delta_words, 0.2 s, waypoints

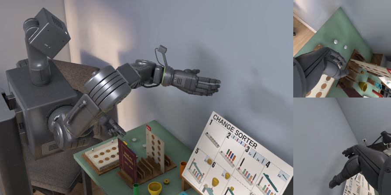R 178 813 1318, 81 27 52, 55 -5 -83, 81, tips 13 -10 103, 18 89 104, 3 90 105, -11 90 102, -24 88 86. L -135 1358 1734, 63 16 -76, -34 -82 -46, 15, tips 13 -25 104, 20 -53 105, 5 -53 105, -8 -34 55, -18 -32 50. Base. Camera 2208, -1 56 83, 100 2 0

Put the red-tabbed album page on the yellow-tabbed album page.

R right 0 tipaway 0 L right 32 down 2 near 8 tipaway 9 cw 4 tipright 17 open 1t500500500i500501500m500500500r500500499l500500500 B500500500
